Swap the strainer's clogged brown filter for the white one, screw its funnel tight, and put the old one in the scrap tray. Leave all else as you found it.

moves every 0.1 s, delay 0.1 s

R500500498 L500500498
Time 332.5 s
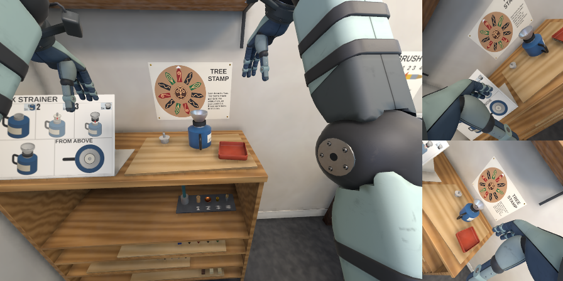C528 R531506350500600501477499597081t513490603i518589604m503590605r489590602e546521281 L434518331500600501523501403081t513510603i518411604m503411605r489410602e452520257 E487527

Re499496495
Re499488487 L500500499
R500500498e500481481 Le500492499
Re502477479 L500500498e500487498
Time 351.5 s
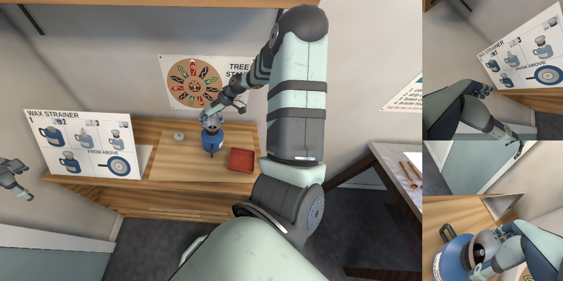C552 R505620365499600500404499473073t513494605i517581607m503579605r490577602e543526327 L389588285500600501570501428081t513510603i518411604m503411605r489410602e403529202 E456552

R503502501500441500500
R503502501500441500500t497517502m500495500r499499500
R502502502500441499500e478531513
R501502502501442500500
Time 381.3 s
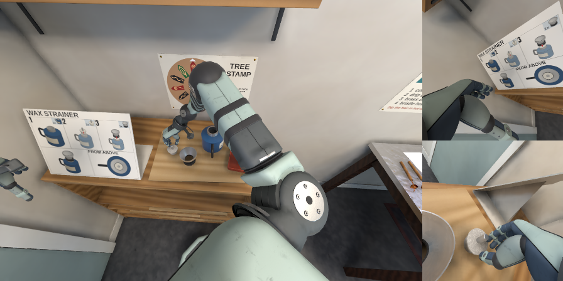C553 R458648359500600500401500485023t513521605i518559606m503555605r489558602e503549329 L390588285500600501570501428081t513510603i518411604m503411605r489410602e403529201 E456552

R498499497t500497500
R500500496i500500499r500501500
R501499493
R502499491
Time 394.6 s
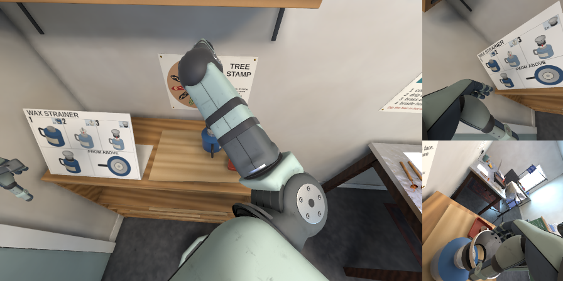C553 R507608367499600501587502451071t512496605i518578605m503581605r489578602e500539322 L390588285500600501570501428081t513510603i518411604m503411605r489410602e403529201 E456552

hold
R501500497
hold
hold
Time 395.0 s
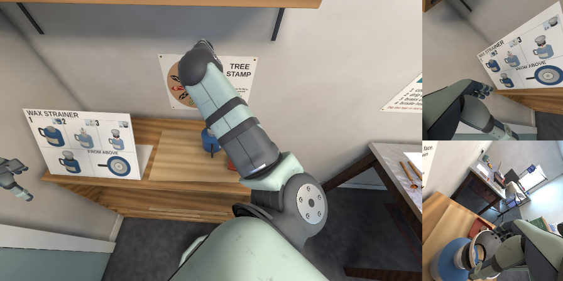C553 R507608367499600501587502451071t513496605i518578605m503581605r489578602e500539322 L390588285500600501570501428081t513510603i518411604m503411605r489410602e403529201 E456552

hold
R503509498
R503519499e488512497
R502520499
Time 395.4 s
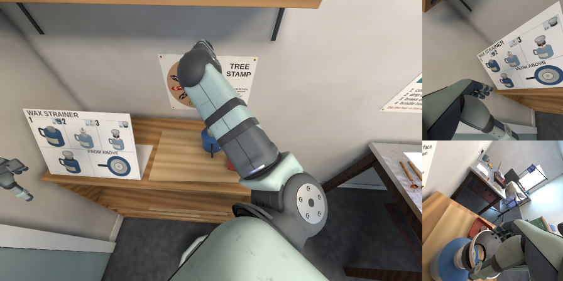C553 R507610367499600501587502451071t513496605i518578605m503581605r489578602e498541322 L390588285500600501570501428081t513510603i518411604m503411605r489410602e403529201 E456552

R502515498
R502511498
R502508498e497504499
R502504499
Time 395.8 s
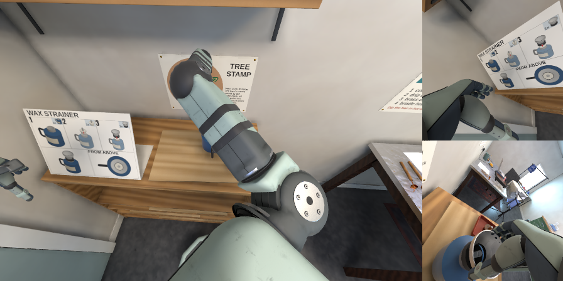C553 R508617367499600501587502451071t513496605i518578605m503581605r489578602e495545321 L390588285500600501570501428081t513510603i518411604m503411605r489410602e403529201 E456552

hold
R502502499
Rt499516503r501497500
R502502499500502501500
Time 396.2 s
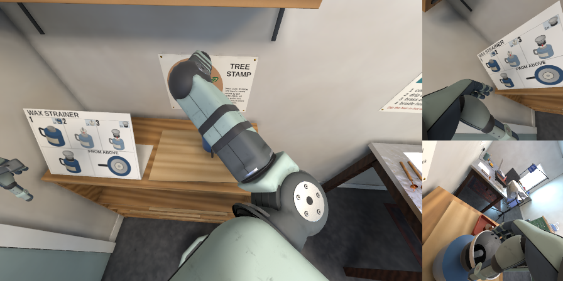C552 R508618367499600502587502451071t513495605i518578605m503580605r489577602e494545320 L390588285500600501570501428081t513510603i518411604m503411605r489410602e403529201 E456552

R502503498500512501500
R502504498500524500500
R503505497500536500500
R502505496500546500500
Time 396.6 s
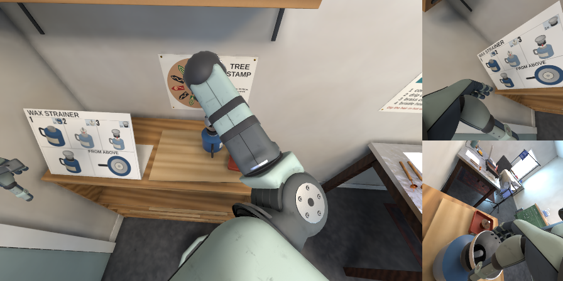C552 R508618367499600502574502432072t512494604i518577605m504580605r490577602e502542325 L390588285500600501570501428081t513510603i518411604m503411605r489410602e403529202 E456552

R501505495500553500500
R500504495500557500500
R499504495500559500500t502518503i500492501m500495500
R498504496500560500500
